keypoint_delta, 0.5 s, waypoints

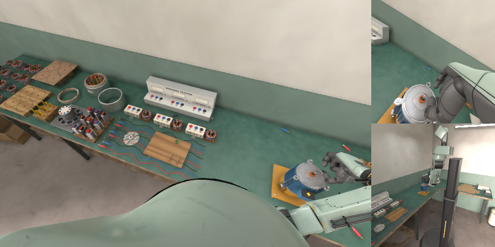R 580 681 242, -12 99 6, 35 -2 94, 14, tips 23 33 129, 23 80 130, 8 52 89, -13 48 80. Base. Head 19 54. Camera 923, 0 81 58, 100 0 0

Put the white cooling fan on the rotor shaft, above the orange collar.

R331485557502502480507501515t499488503i498512503m500500500r500500500 B500500500 E499500
